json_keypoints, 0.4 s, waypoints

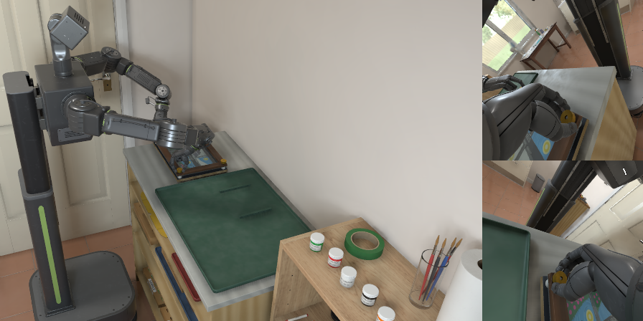R 439 -151 894, 0 0 -100, -80 60 0, 17, tips 12 24 104, 20 53 105, 5 55 105, -9 36 47, -18 35 43. L 442 158 894, 0 0 -100, 53 85 0, 20, tips 17 -20 104, 22 -55 106, 4 -51 105, -8 -36 47, -18 -35 43. Base. Camera -142 -1773 2000, 40 75 -52, 90 -44 6
{"right": {"points": [439.5, -151.3, 1013.7, 453.8, -162.5, 893.6, 424.2, -140.1, 893.7], "thumb": [12.5, 24.3, 103.7], "index": [19.6, 53.0, 104.8], "middle": [5.0, 55.0, 104.8], "ring": [-8.9, 36.0, 47.0], "little": [-18.3, 34.9, 42.6]}, "left": {"points": [442.6, 158.0, 1013.9, 452.8, 175.1, 893.8, 431.8, 141.1, 893.9], "thumb": [17.0, -20.5, 104.4], "index": [21.5, -54.8, 106.0], "middle": [3.9, -51.2, 104.5], "ring": [-8.2, -35.7, 46.9], "little": [-18.3, -34.8, 42.8]}, "base": [0.0, 0.0, 0.000]}

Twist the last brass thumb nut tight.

{"right": {"points": [439.1, -150.9, 1014.0, 447.5, -157.7, 894.0, 430.3, -144.5, 894.0], "thumb": [12.9, 40.6, 97.9], "index": [18.5, 45.5, 102.6], "middle": [4.7, 45.6, 100.8], "ring": [-9.1, 36.2, 46.7], "little": [-18.0, 34.9, 42.5]}, "left": {"points": [442.6, 159.3, 1013.8, 435.7, 185.9, 894.0, 449.9, 134.1, 893.7], "thumb": [13.2, -14.3, 104.4], "index": [20.5, -62.1, 105.0], "middle": [4.0, -60.2, 104.5], "ring": [-8.2, -34.7, 49.9], "little": [-18.3, -33.8, 45.8]}, "base": [0.1, 0.7, 0.000]}
